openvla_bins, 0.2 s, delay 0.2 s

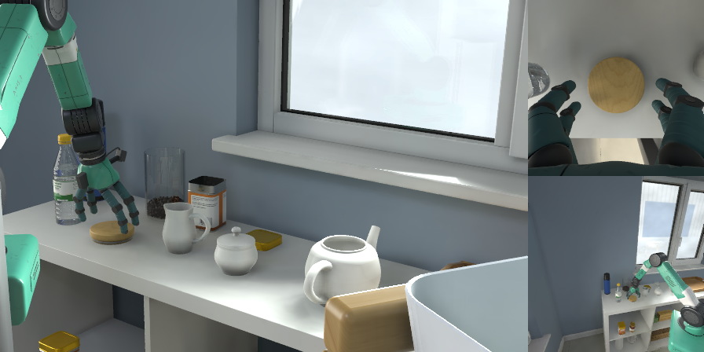R -353 95 1696, 12 88 46, 83 17 -54, 114, tips 18 -65 146, 18 65 147, -18 65 147, -18 -65 147. Camera 607, 2 -96 -27

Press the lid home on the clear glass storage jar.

129 133 131 128 128 128 174 128 128 128 128 125 128 128 125 128 128 131 128
